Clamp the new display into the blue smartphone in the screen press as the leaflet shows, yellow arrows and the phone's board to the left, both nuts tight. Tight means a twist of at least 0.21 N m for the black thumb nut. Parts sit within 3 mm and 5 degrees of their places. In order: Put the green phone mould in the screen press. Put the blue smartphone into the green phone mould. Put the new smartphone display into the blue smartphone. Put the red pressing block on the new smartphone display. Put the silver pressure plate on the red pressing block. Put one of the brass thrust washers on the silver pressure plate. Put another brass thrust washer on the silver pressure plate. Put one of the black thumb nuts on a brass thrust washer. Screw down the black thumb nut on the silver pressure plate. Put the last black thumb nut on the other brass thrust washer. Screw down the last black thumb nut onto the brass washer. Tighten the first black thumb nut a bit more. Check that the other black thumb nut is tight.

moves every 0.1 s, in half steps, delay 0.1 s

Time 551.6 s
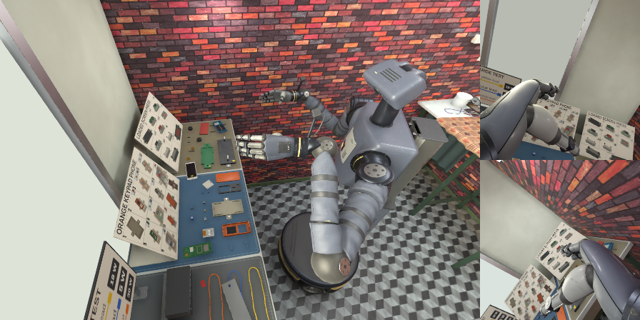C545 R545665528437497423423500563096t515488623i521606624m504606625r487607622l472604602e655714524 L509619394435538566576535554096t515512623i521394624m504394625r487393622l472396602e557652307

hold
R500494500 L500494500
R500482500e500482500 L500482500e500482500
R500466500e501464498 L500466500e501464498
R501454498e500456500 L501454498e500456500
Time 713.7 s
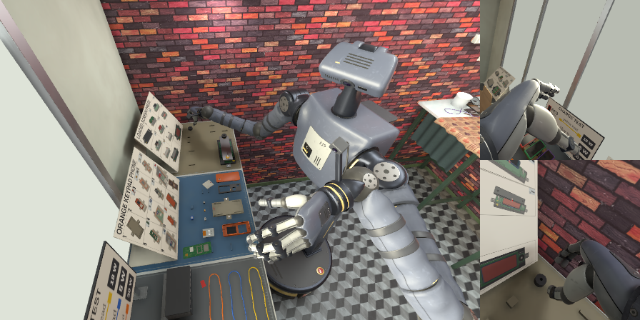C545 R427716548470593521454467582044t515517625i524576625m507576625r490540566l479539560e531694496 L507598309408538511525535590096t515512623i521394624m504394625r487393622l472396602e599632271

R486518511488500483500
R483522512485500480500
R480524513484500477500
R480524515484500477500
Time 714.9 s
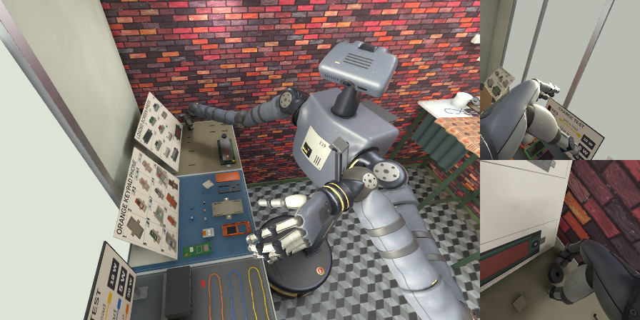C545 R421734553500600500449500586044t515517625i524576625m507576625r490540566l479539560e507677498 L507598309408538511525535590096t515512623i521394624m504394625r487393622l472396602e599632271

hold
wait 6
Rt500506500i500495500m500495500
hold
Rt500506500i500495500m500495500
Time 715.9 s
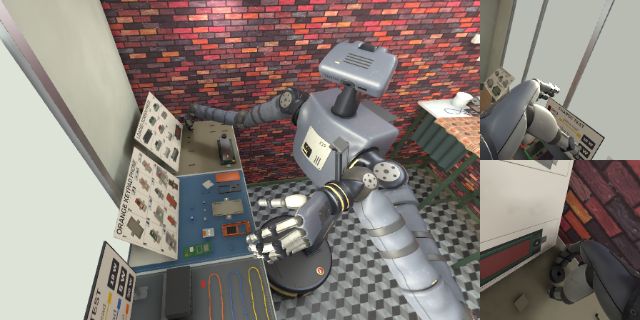C545 R421734553500600500449500586038t515520625i524573625m507573625r490540566l479539560e507677498 L507598309408538511525535590096t515512623i521394624m504394625r487393622l472396602e599632271

Rt500505500i500495500m500495500
R500498500t500505500i500495500m500495500
Rt500505500i500495500m500495500
Rt500501500i500495500m500498500
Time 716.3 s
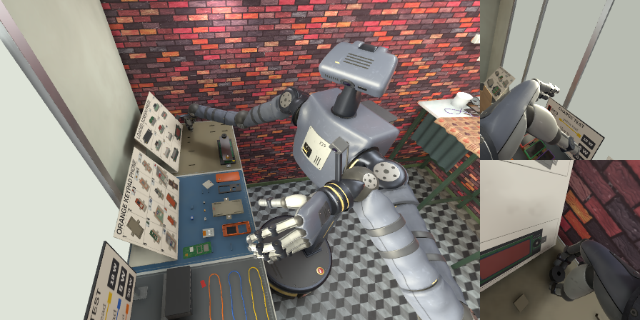C545 R421734553500600500449500586027t515525625i524568625m507568625r490540566l479539560e507677498 L507598309408538511525535590096t515512623i521394624m504394625r487393622l472396602e599632271

Rt500503499i500499500
Rt501509498i500498499m500497499r500500499l500500499
Rt501513497i499497499m500495498r500500497l500500497
Rt501514496i499495498m499494497l501500497
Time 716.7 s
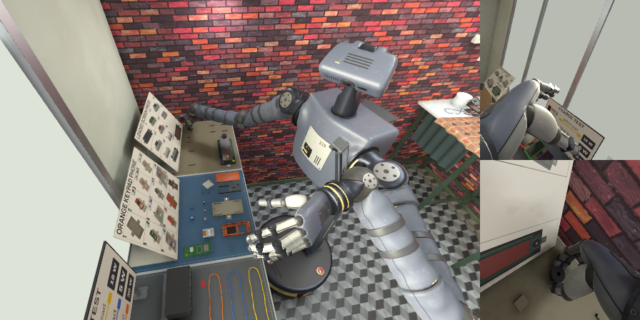C545 R421734553500600500449500586025t515526625i524566626m507567626r490540566l479539560e507677498 L507598309408538511525535590096t515512623i521394624m504394625r487393622l472396602e599632271

Ri499494499m499493498r500500497
R502496501t500512497r500500497l501501498
R502490501m500493498l500500498
R500478500i499493498r500500497l500500498
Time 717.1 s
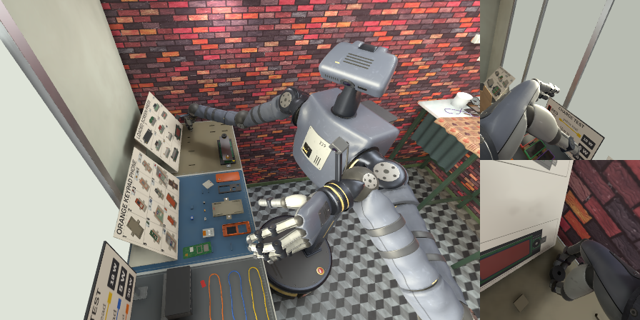C545 R421733553500600500449500586024t515528624i524566626m506567626r490540561l479540556e507677499 L507598309408538511525535590096t515512623i521394624m504394625r487393622l472396602e599632271

R500464500l500500498
R500448500i499494498r500501497l500501498
R501434498
R509430491503488504500l500501498
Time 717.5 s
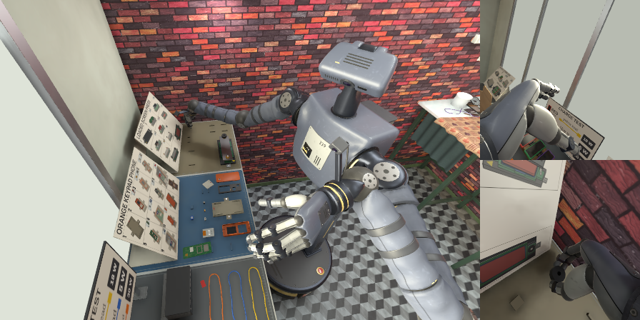C545 R421726553500600500449500586024t515527624i523566625m506567626r491540559l479540554e508677499 L507598309408538511525535590096t515512623i521394624m504394625r487393622l472396602e599632271

R523440476506470510500r499501498
R534458461511458514500
R541472456515452514500e598546518
R542482454518450513500r500502499l500501499e600536519
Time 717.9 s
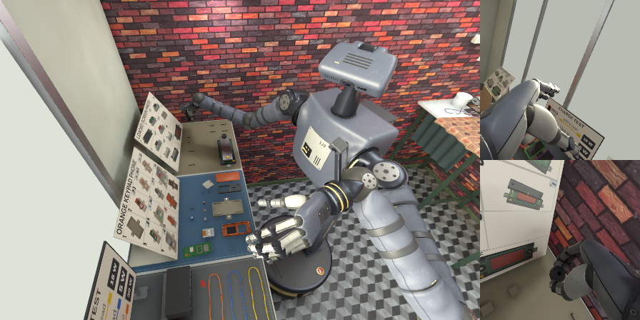C545 R425713548493600505434492575024t515527624i523566625m506567626r490542556l478541552e519684502 L507598309408538511525535590096t515512623i521394624m504394625r487393622l472396602e599632271

R541488453516450512500
R541490453517448511500
R541490453519446507500
R541490453518448504500
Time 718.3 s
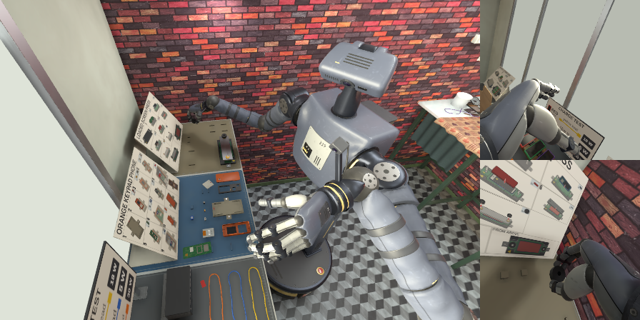C545 R434709538480597514413476542024t515527624i523566625m506567626r490543555l478542551e540690507 L507598309408538511525535590096t515512623i521394624m504394625r487393622l472396602e599632271

R541490451516448503500
R541492451518448500500
R541494453516446494500
R541496453513446491500
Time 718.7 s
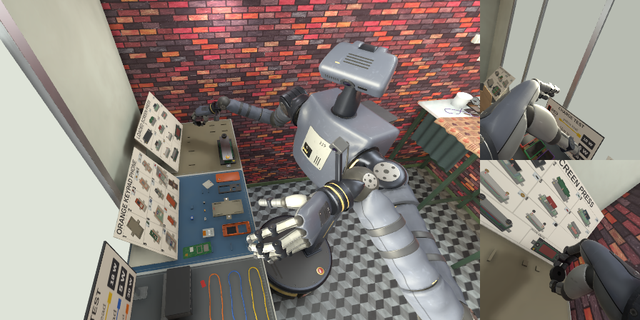C545 R442706528472594518404471501024t515527624i523566625m506567626r490543555l478542551e556686514 L507598309408538511525535590096t515512623i521394624m504394625r487393622l472396602e599632271

R541498453511446490500
R540498455511446490500
R540500455512446488500
R541502453511448487500
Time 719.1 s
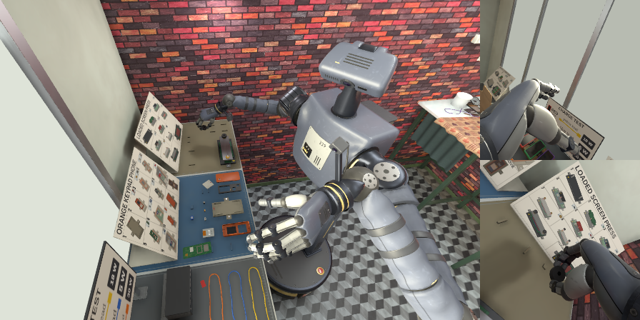C545 R452706517471594517411480460024t515527624i523566625m506567626r490543555l478542551e564675523 L507598309408538511525535590096t515512623i521394624m504394625r487393622l472396602e599632271

R541504453510448489500
R540506455510446489500
R538506454511446487500
R538508454509446486500
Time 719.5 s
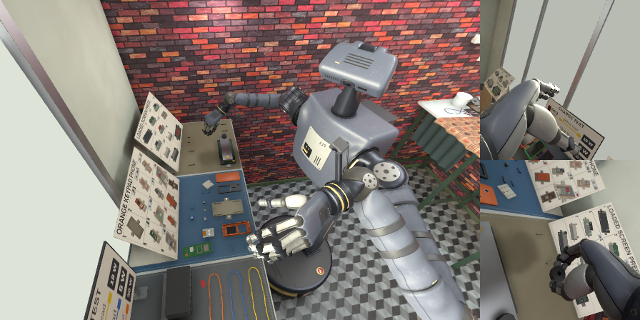C545 R462706505473595514437493423024t515527624i523566625m506567626r490543555l478542551e565665529 L507598309408538511525535590096t515512623i521394624m504394625r487393622l472396602e599632271

R538510454506448483500
R537512456502448481500
R536512457501448480500
R536512457501448480500
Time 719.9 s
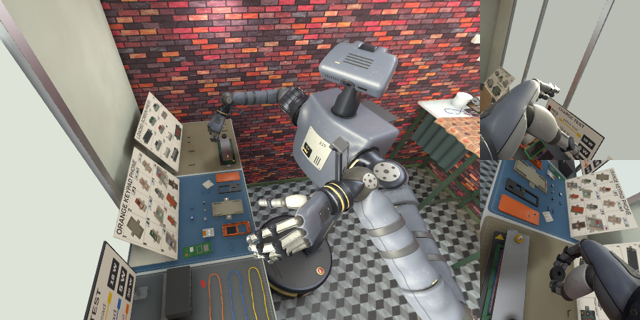C545 R471709495480598508472503404024t515527624i523566625m506567626r490543555l478542551e559660532 L507598309408538511525535590096t515512623i521394624m504394625r487393622l472396602e599632271

R537514456500448482500
R534516457500448482500
R532514458499450484500
R529514463496456485500
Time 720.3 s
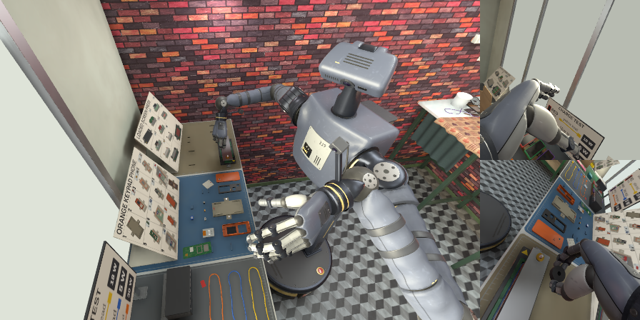C545 R479712485491600503512505401024t515527624i523566625m506567626r490543555l478542551e548655534 L507598309408538511525535590096t515512623i521394624m504394625r487393622l472396602e599632271

R526518470497464488500e454476502
R519522478498474490500e462478501
R511524486498484495500
R505518494497492496500
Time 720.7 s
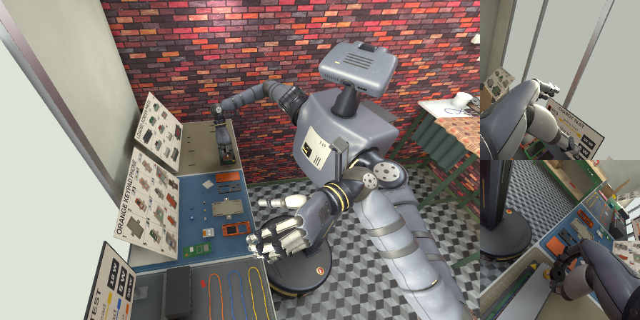C545 R484716479499600501535501406024t515527624i523566625m506567626r490543555l478542551e541651534 L507598309408538511525535590096t515512623i521394624m504394625r487393622l472396602e599632271

R503508499
hold
hold
R501502498
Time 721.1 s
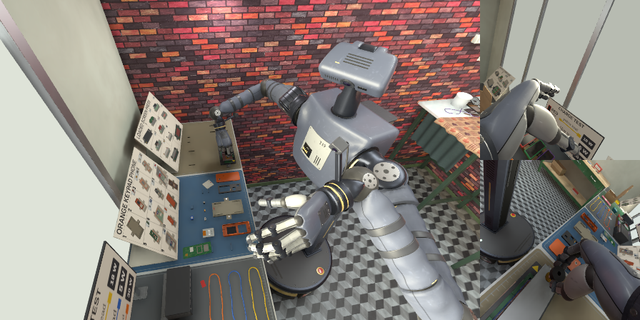C545 R485718479501600500539500408024t515527624i523566625m506567626r490543555l478542551e539651534 L507598309408538511525535590096t515512623i521394624m504394625r487393622l472396602e599632271

R502506501
R501508503
R502510501499500502500
R500508500
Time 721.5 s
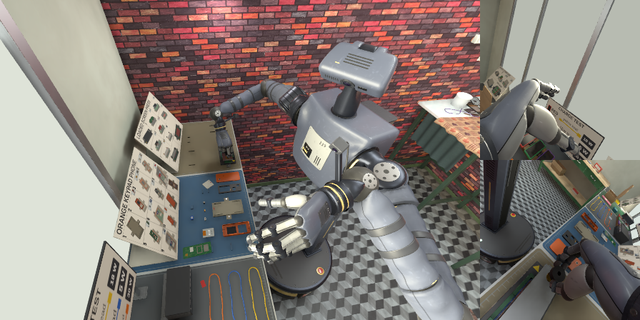C545 R485720479500600500539500408024t515527624i523566625m506567626r490543555l478542551e540652534 L507598309408538511525535590096t515512623i521394624m504394625r487393622l472396602e599632271

R500508500t499512497m500493497
R500508500
R500508500
hold
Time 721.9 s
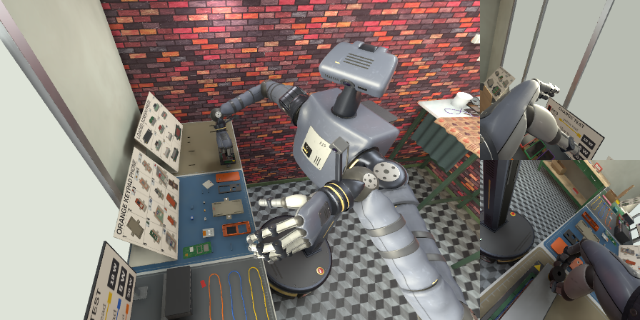C545 R485721479500600499539500408024t514527624i523566625m506567625r490543555l478542551e540653534 L507598309408538511525535590096t515512623i521394624m504394625r487393622l472396602e599632271

hold
hold
R498500499502536501500t502515496i499493498m500491496
R499500497502572501500t502516496
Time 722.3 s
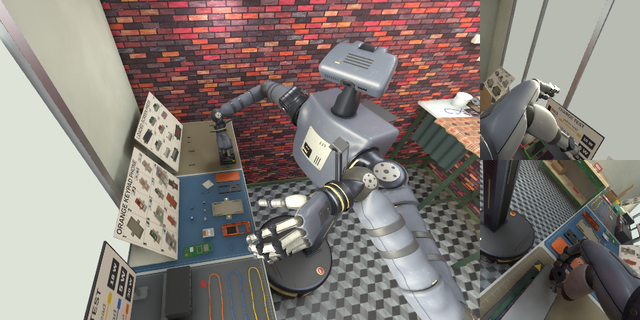C545 R485722478500600500529500404024t514527624i523565625m506566625r490543555l478542551e543654534 L507598309408538511525535590096t515512623i521394624m504394625r487393622l472396602e599632271

R500500500500584500500e588526498
R500500500500586500500
R500500500500586500500e592540480
R498500499499586502500e591550468
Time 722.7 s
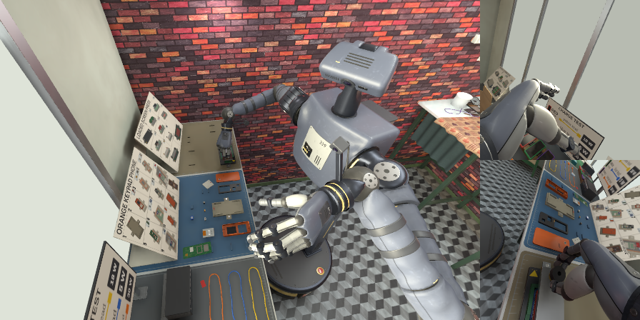C545 R485722478500600500472501404023t514528624i523565625m507567625r490543555l478542551e557658533 L507598309408538511525535590096t515512623i521394624m504394625r487393622l472396602e599631271

R500500500499586502500
R499500502500578500500
R497500501500548500500
hold
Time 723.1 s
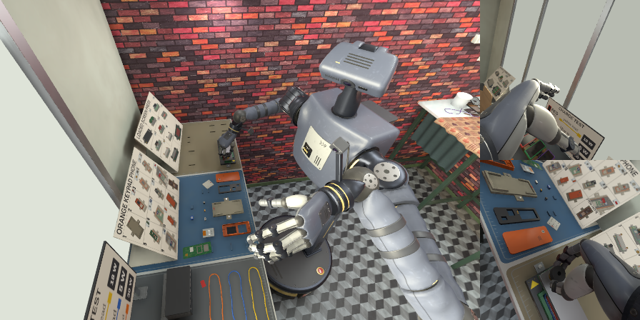C545 R485722478500600500423500436023t514528624i523565625m507567625r490543555l478542551e574668526 L507598309408538511525535590096t515512623i521394624m504394625r487393622l472396602e599631271

hold
R499500502500500500500
Rt501512497i499495499m499493498
Rt500504499i500498499m500498499
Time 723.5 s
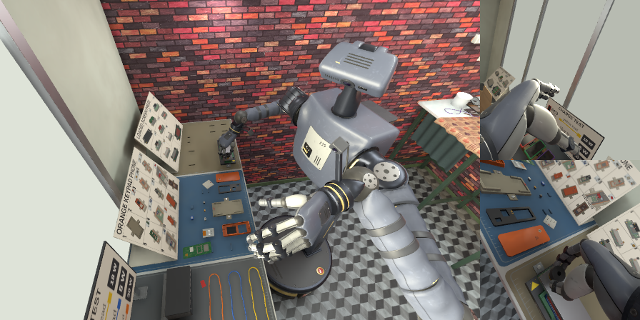C545 R485722478500600500421500439024t515527625i523565625m507567625r490543555l478542551e576669525 L507598309408538511525535590096t515512623i521394624m504394625r487393622l472396602e599631271

R499500502500500500500t500499500i500501500m500501500
Rt500498500i500502500m500502500
Rt500497500i500503500m500503500
R500500500t500496500i500504500m500504500
Rt500492500i500509500m500507500r500498504l501498503
Rt500494500i500506500m500505500l500499503
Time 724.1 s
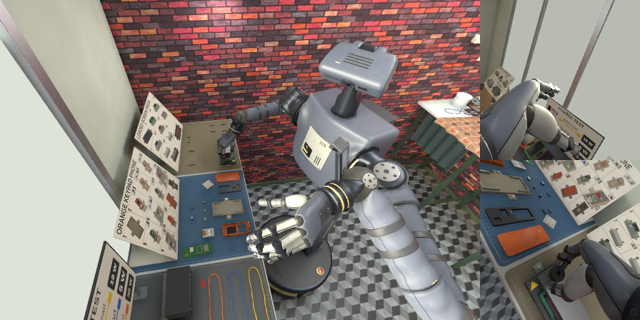C545 R485722478500600500421500439031t515524625i524569625m507570625r490543555l478542551e576669525 L507598309408538511525535590096t515512623i521394624m504394625r487393622l472396602e599631271

Rr500498507l501498505
Rr500500504l500499503
R501500498r500500502
R509498486r500500502l500500502
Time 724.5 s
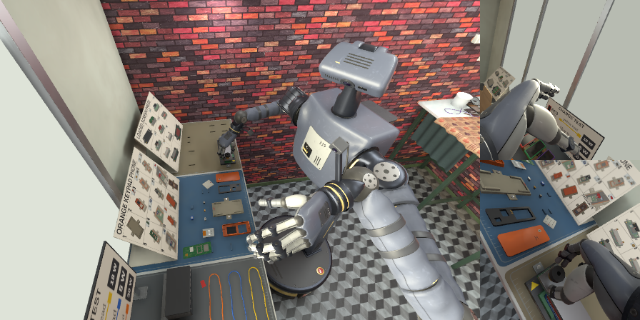C545 R485722478500600500421500439042t515518625i524575625m507575625r490541562l478540556e576669525 L507598309408538511525535590096t515512623i521394624m504394625r487393622l472396602e599631271

R522494477
R539496488r500500502
R547498505r500500502l500500502e555502478
R520500514e533518474
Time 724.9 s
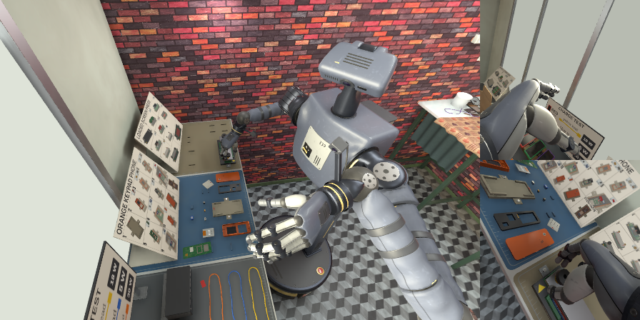C545 R490721475500600500421500439043t515518625i524575625m507575625r490541564l478540558e580669524 L507598309408538511525535590096t515512623i521394624m504394625r487393622l472396602e599631271

R488500516r500499501e494518490
R473502523l501499501e478506505
R470502530m498496500
R476502535m497493499
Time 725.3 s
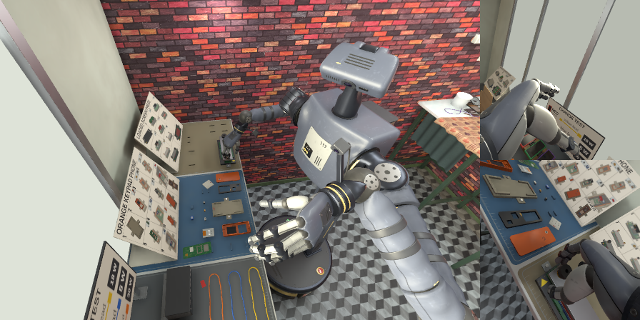C545 R490721478500600499422499438045t515518625i524575625m508581626r490540566l478539560e582672521 L508598308408538511525535590096t515512623i521394624m504394625r487393622l472396602e599632271

R483502536m498492499
R488500539m499493499
R491502533i498492500m500499500
R484502501i498489500m501502500
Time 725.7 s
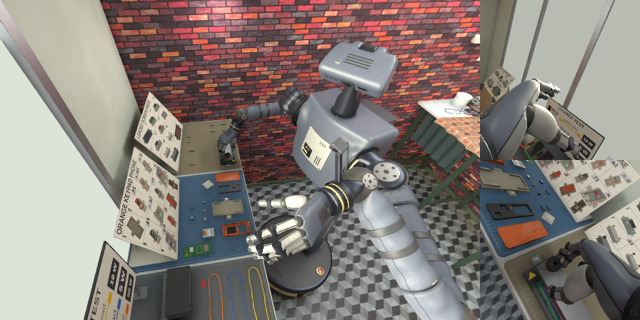C545 R486721484500600500421499438046t515518625i525584625m505573625r490540566l479539560e580670523 L507598309408538511525535590096t515512623i521394624m504394625r487393622l472396602e599632271

R483500467i499490499
R505498444i499493499
R532500442i500501500m500501500
R551500469i501503501
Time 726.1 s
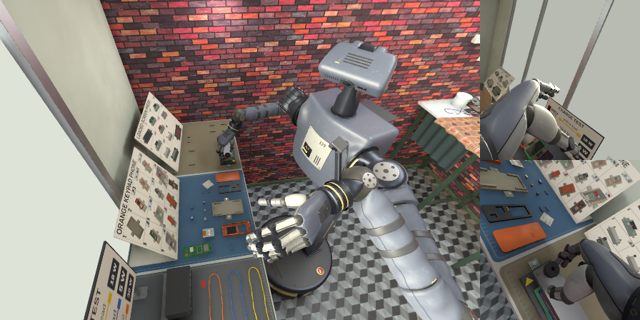C545 R485721478500600500421500439041t515518625i523571625m506575625r490540566l479539560e578673522 L507598309408538511525535590096t515512623i521394624m504394625r487393622l472396602e598632271

R551500500i501504501
R520500514
R485500517i500501500
R471502524m499497500
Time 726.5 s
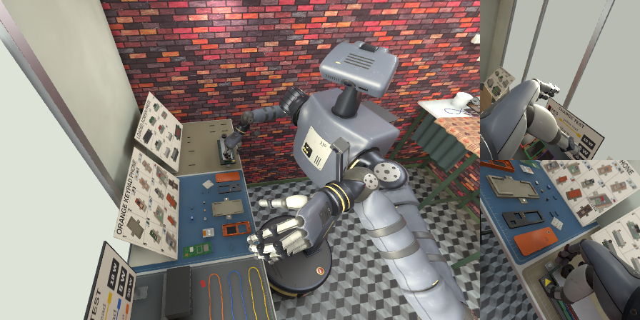C545 R493721477499600500421499438044t515518625i524575626m507579626r490540566l479539560e585671521 L508598309408538511525535590096t515512623i521394624m504394625r487393622l472396602e599632271

R470502530m498496500
R477502533m498492499
R483500534
R489500537m500493498
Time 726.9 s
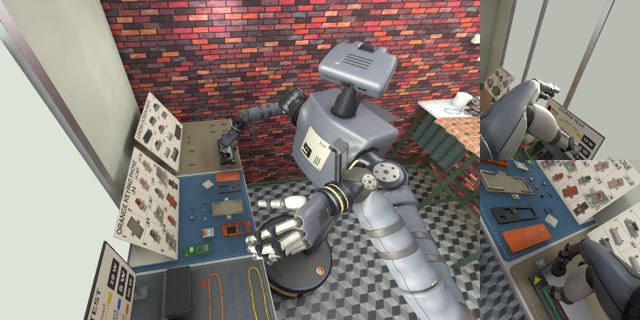C545 R487721482500600499421500438046t515518625i525581626m506577626r490540566l479539560e580670523 L507598309408538511525535590096t515512623i521394624m504394625r487393622l472396602e599632271

R491502533i498492499m500499499
R485502504i498489499m500502500
R483500467i499489499
R505500444
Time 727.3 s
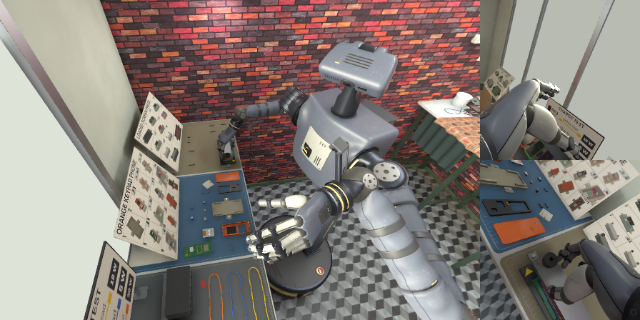C545 R484721485500600500421500439043t515518625i523577625m506574625r490540566l479539560e578670524 L507598309408538511525535590096t515512623i521394624m504394625r487393622l472396602e599632271

R531498444i501500500
R549498468i500503500
R552500498
R522500515i500502500
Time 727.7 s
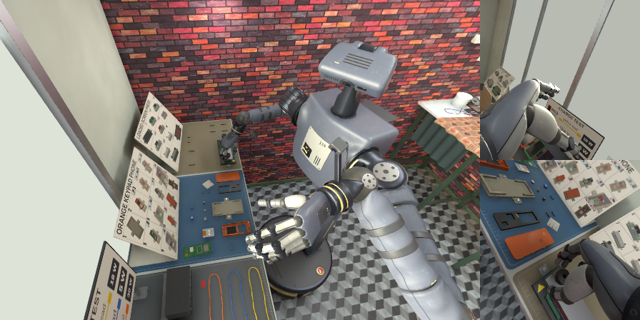C545 R490721475500600500421500439042t515518625i524573625m506575625r490540566l479539560e581672522 L507598309408538511525535590096t515512623i521394624m504394625r487393622l472396602e598632271

R486502520
R469502523m500497500
R470502530
R476502535m498493499
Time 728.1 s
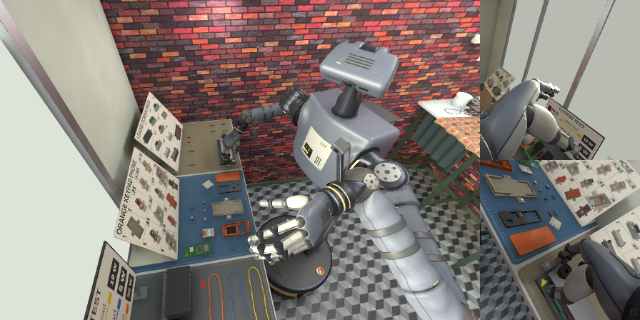C545 R490721478500600500422499438045t515518625i524575625m508581626r490540566l479539560e582670522 L508598308408538511525535590096t515512623i521394624m504394625r487393622l472396602e599632271

R483500536m498492499
R488500539m499493499
R491502533i498492500m500499500
R486502502i498489500m501502500
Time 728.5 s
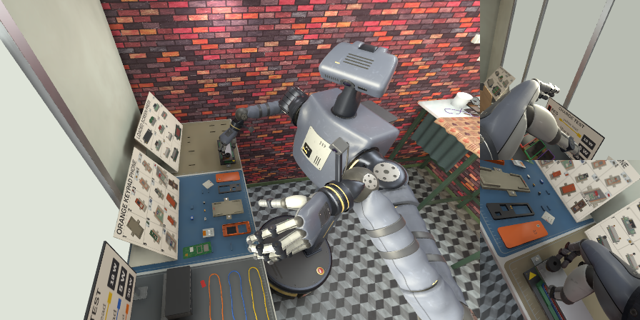C545 R486721484500600500421499438046t515518625i525584625m506573625r490540566l479539560e579669524 L507598309408538511525535590096t515512623i521394624m504394625r487393622l472396602e599632271

R483502467i499489500
R502500445i499493499
R530498443i500498499m500501500
R551498469i501503500
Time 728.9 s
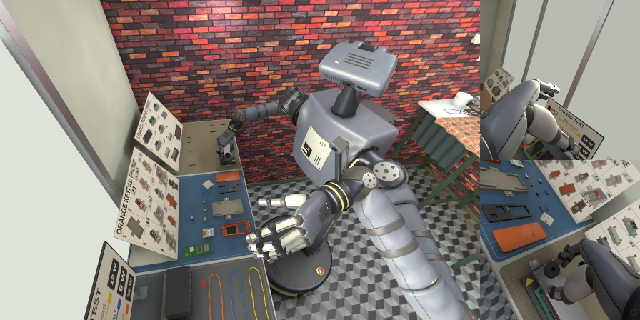C545 R484722480500600500421500439041t515518625i523572625m507575625r490540566l479539560e576671524 L507598309408538511525535590096t515512623i521394624m504394625r487393622l472396602e599632271

R554500499i501504501
R522500515i501503501
R485500517i500502500
R469502523
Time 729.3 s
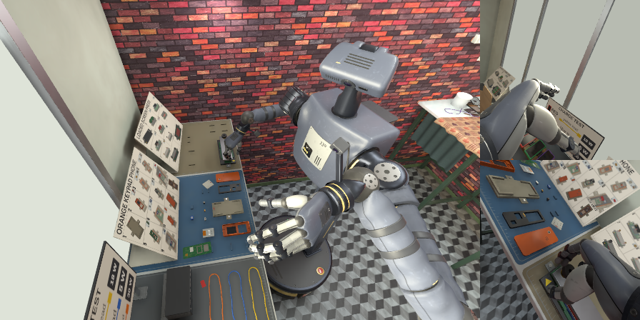C545 R493721477500600500421500439044t515518625i524575626m507579626r490540566l479539560e584669522 L508598309408538511525535590096t515512623i521394624m504394625r487393622l472396602e599632271

R470502530m498496500
R477502533m498493499
R483500534m498492499
R488500539i499496500m499493499
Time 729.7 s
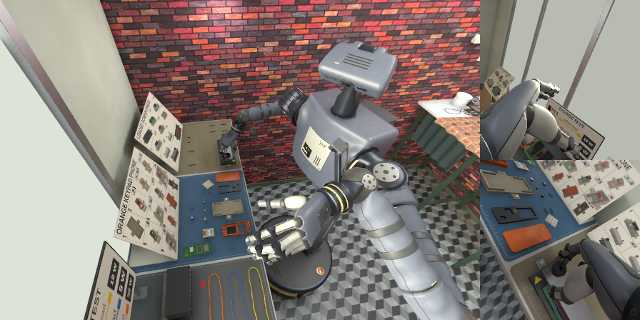C545 R487722481500600499421500438047t515518625i525579626m506579626r490540566l479539560e580668524 L507598309408538511525535590096t515512623i521394624m504394625r487393622l472396602e599632271

R490502535i498492500m500498500
R484502501i498489499m501502500
R483500467i499489499
R504500446
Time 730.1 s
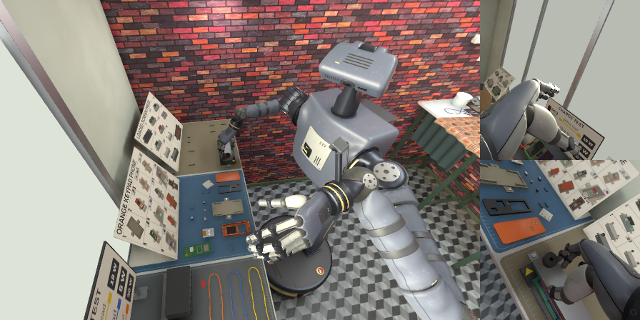C545 R484722485500600500421500439043t515518625i523577626m506574625r490540566l479539560e577668525 L507598309408538511525535590096t515512623i521394624m504394625r487393622l472396602e599632271

R531500444i501500500
R551498469i501503500
R552498498i500504500e559504475
R520500514e534520472
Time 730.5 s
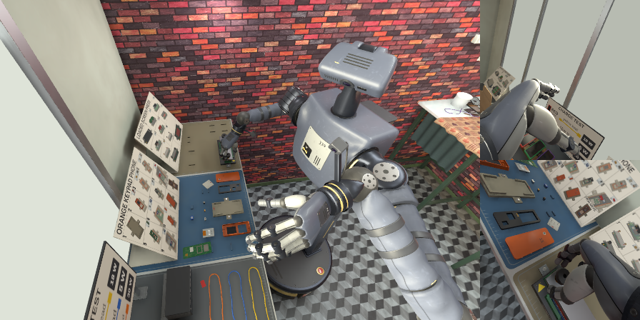C545 R490722476500600500421500439042t515518625i524573625m506576625r490540566l479539560e580670523 L507598309408538511525535590096t515512623i521394624m504394625r487393622l472396602e598632271

R485502517e494518488
R471502524e478506505
R470502530m498496499
R477502533
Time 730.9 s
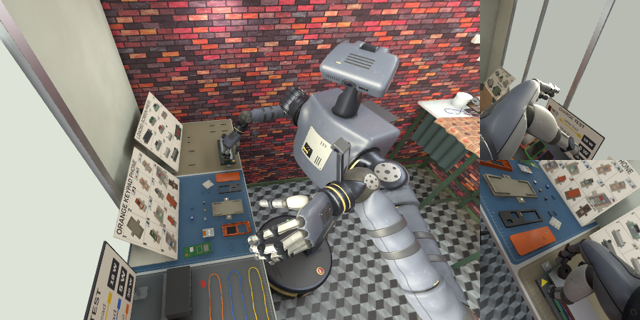C545 R489721479500600500421499438046t515518625i523576625m508581626r490540566l479539560e582673521 L507598308408538511525535590096t515512623i521394624m504394625r487393622l472396602e599632271

R483500534m498492499
R489500537m499494499
R491502531i499492500m500498500
R494502490i499490500m501502500
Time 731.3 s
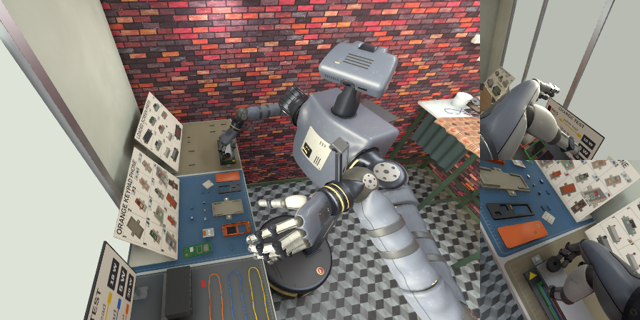C545 R486721484500600499421499438046t515518625i524583625m506574625r490540566l479539560e580672522 L507598309408538511525535590096t515512623i521394624m504394625r487393622l472396602e599632271

R496502449i499489500
R500500453
R501498479i500495499
Ri501502500
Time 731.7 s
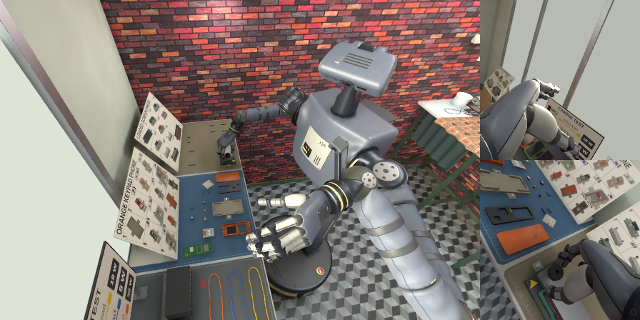C545 R485722479500600500421500439041t515518625i523572626m507575625r490540566l479539560e577674521 L507598309408538511525535590096t515512623i521394624m504394625r487393622l472396602e598632271

Ri501504500
hold
Ri500502500
R498500499
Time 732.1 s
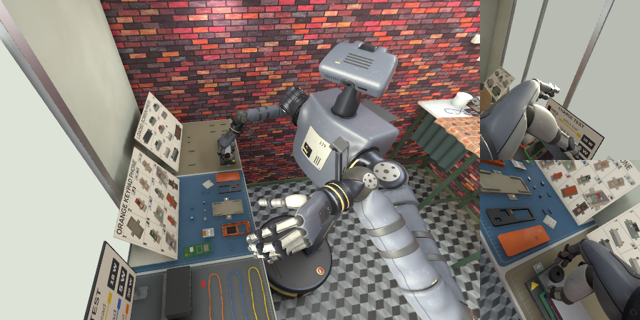C545 R485722478500600500421500439042t515518625i524575625m507576625r490540566l479539560e577674521 L507598309408538511525535590096t515512623i521394624m504394625r487393622l472396602e599632271

hold
hold
hold
R509500486
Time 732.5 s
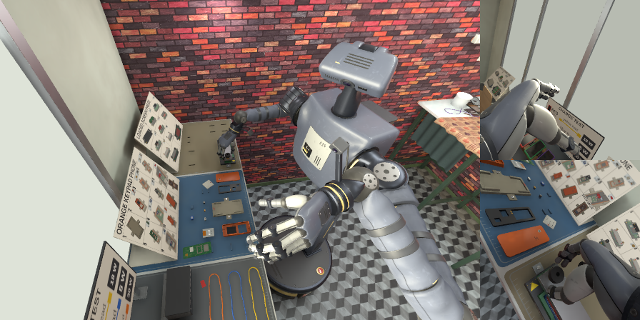C545 R485722478500600500421500439043t515518625i524575625m507576625r490540566l479539560e577674521 L507598309408538511525535590096t515512623i521394624m504394625r487393622l472396602e599632271

R522500477
R539500488
R547500505
R520500514
